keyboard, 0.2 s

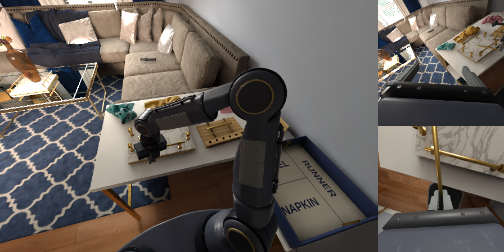R -155 552 313, -14 99 -3, 83 13 55, 9. L -551 299 158, 11 42 90, 88 38 -29, 110. Base. Head -19 47. Camera 669, 0 74 68, 100 0 0

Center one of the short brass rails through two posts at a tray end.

R> a42 f5 s26 k1 e7 j2 x9
